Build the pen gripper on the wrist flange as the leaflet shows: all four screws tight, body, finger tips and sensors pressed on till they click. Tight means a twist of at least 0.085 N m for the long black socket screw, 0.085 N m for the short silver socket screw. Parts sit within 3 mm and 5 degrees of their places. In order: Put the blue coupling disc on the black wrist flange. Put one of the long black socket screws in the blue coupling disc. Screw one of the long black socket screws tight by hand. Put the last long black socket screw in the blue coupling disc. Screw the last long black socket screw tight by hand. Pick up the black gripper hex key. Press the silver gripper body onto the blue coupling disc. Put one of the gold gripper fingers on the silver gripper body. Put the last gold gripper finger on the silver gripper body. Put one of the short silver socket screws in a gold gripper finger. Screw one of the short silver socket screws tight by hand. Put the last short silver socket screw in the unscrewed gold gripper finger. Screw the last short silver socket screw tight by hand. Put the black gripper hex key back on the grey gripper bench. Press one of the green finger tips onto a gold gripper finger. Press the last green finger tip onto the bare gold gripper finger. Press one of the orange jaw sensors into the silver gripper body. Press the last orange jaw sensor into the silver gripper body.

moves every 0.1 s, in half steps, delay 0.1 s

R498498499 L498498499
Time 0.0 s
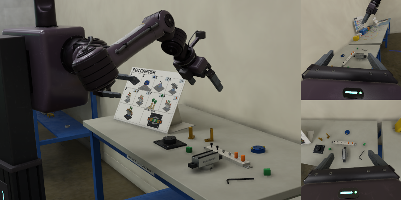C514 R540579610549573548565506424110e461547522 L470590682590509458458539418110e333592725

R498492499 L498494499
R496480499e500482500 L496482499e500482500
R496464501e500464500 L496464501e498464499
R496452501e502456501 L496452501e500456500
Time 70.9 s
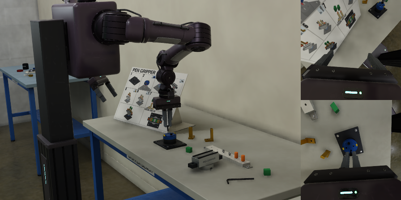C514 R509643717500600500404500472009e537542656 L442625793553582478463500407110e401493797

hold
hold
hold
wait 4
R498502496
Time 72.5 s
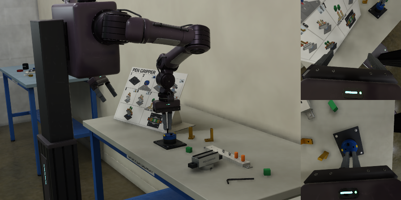C514 R509646717500600500404500471009e537544657 L441625793553582478463500407110e401493797

R498510498
R498508498
R498508498
R498508498
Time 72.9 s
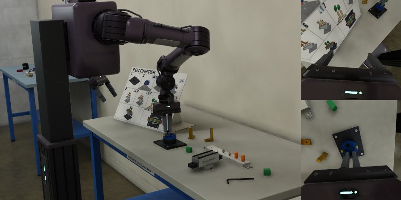C514 R509648717500600500404500472009e537546657 L442625793553582478463500407110e401493797

R498498498
hold
hold
hold
hold
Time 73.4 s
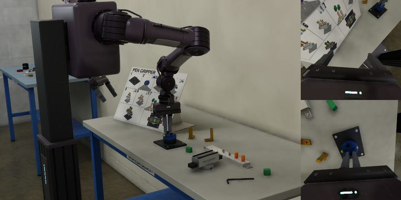C514 R509649717500600500404500472009e536546657 L442625793553582478463500407110e401493797

hold
R498500498500514500500
R498500498500528500500
R498500498500534500500
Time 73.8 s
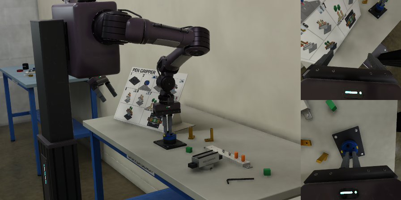C514 R509649717500600500403500476009e536546657 L442625793553582478463500407110e401493797

R498502498500536500500
R498500498502536500500
R498500498502532500514
R498500498500520500508
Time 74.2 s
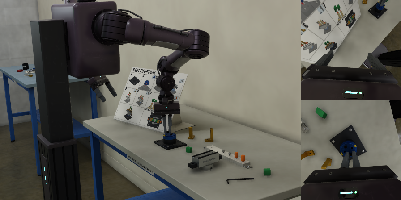C514 R509649717501600500400501502009e536549656 L441625793553582478463500407110e401493797

hold
hold
R500500496500498500500
R500500496500490500500
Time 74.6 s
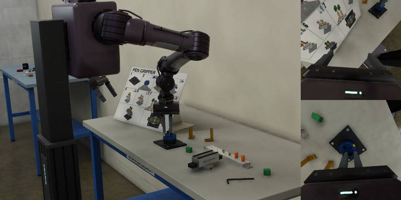C514 R509649717501600500401501511017e536550655 L441625793553582478463500407110e401493797

R500498496500476502500
R500498498500442502500e503476512
R500498498502410500500
R498498498500398500500
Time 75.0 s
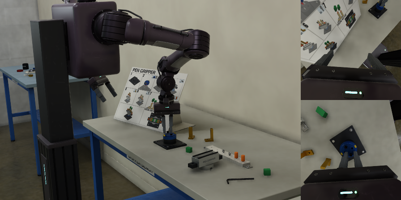C514 R509649717500600500400500496017e536548656 L441625793553582478463500407110e401493797

R498498498500396500500
R500498498502394500500e498464524
R500498496502394500500
R498498498500394500500
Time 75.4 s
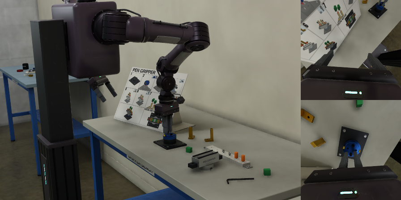C514 R509649717500600500439500420017e536540660 L441625793553582478463500407110e401493797

R498500498500396500500
R500500498502396500500e491466525
R500498496500394500500e494480516
R498498498500394500500e498496504
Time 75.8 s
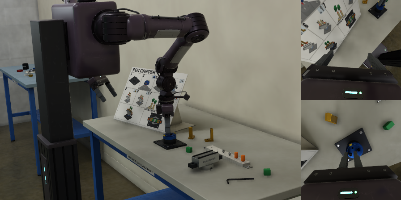C514 R509649717499600500516500401017e535533665 L442625793553582478463500407110e401493797

R498498498500396500500e498496504
R500498498502396500500e498500504
R498500498502394500500e500506500
R498500498500394500500e498502504
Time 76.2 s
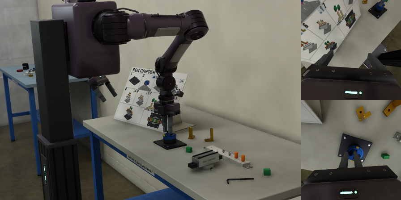C514 R509649717500600500582500443017e535532666 L442625793553582478463500407110e401493797

R500498496500394500500e500504500
R500498498500396500500e500502498 Le502502500
R498500496500396500500e498498504
R498498498502394500500e498496504
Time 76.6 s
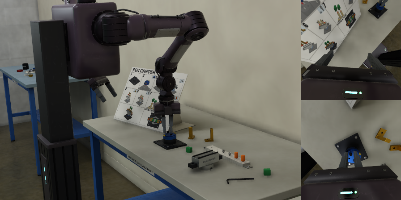C514 R509649717500600499598500520017e535533666 L442625793553582478463500407110e401493796

R498500498500394500500e500504498
R498500498500396500500e498498504
R500498498500396500500e500502500
R500498498500394500500
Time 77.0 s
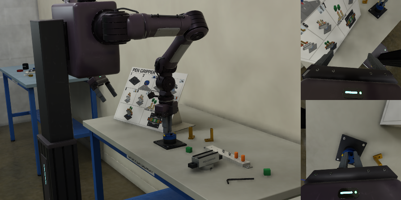C514 R509649717500600500553500585017e535532666 L441625793553582478463500407110e401493797

R498500496500402500500
R500496498500440500500
R500498498500480500500
hold
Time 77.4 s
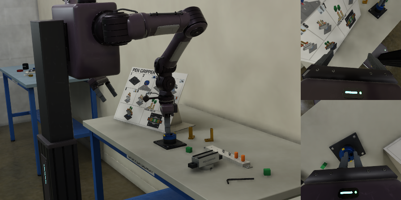C514 R509649717500600500490500599017e534529668 L442625793553582478463500407110e401493796

R498500496500500500483
hold
hold
hold
hold
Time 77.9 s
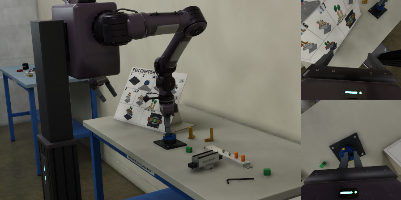C514 R509649717500600500488500599016e534529668 L442625793553582478463500407110e401493796

R500498496
hold
hold
R500498496500546500500
R500498498500590500500
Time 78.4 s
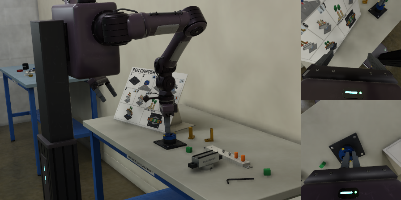C514 R509649717500600500488500599009e534529668 L441625793553582478463500407110e401493796

R500498498500604500500
R500498496500606500500
R500498496500606500500
R500498496500606500500
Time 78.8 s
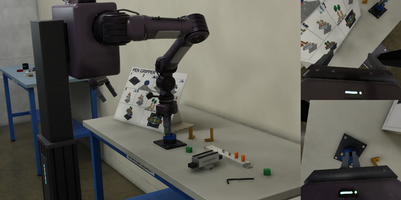C514 R509649717500600500559500581009e536536663 L442625793553582478463500407110e401493796

R500498496500606500500
R498498496500606500500
R498498496500606500500
R498498496500606500500
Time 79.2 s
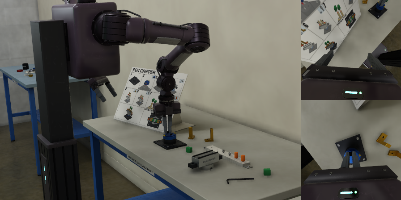C514 R509649717500600500599500513009e537544658 L441625793553582478463500407110e401493796

R498498496498606500500
R498498496498606500500
R498498496500606500500
R498498496500606500500
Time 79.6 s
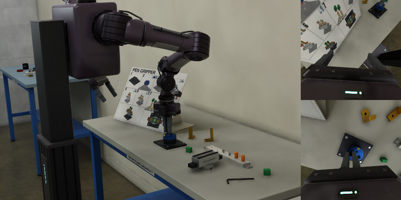C514 R509649717500600500577500436009e536551655 L442625793553582478463500407110e401493796

R498498496500606500500e496504502
R498498496500606500500
R498498496498604500500e499496506
R498498496500604500500e499498506
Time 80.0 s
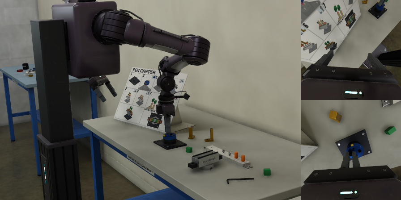C514 R509649717500600500506500400009e535555653 L442625793553582478463500407110e401493797

R498498496500606500500e499496506
R498498498500606500500e498502504
R498498498500606500500e499498506
R498498498500606500500e500500504
